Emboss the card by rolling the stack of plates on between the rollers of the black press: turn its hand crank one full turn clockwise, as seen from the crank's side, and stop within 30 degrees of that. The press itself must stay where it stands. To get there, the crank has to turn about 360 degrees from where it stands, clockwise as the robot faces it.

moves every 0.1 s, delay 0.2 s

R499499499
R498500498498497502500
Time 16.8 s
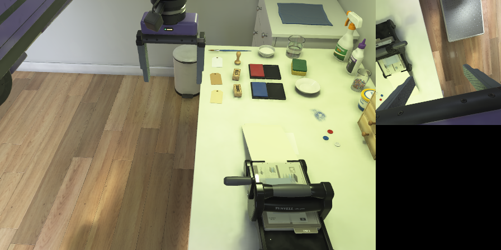C546 R491610393500600500400500506110e434563453

R497503496495492506500
R496506494491486511500
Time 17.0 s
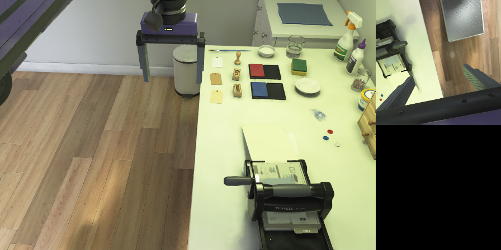C546 R491610393500600500400500506110e434563453

R495508491487480515500
R493510489484474520500
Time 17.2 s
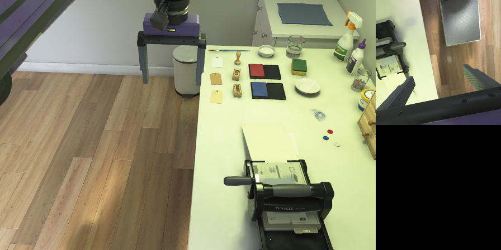C546 R490611392491599492401491495110e435565453

R492512486481469525500
R492512484480467529500
